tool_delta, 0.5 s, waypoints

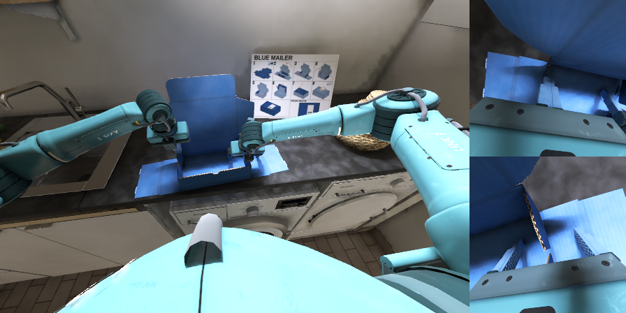R 36 461 433, -6 89 45, 99 0 14, 100. L -202 390 399, -5 96 29, 98 -1 21, 0. Base. Head -8 47. Camera 479, 0 73 68, 100 0 0

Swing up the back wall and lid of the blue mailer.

R493498503506501492485 L498501505500499500500 B500500500 E499499
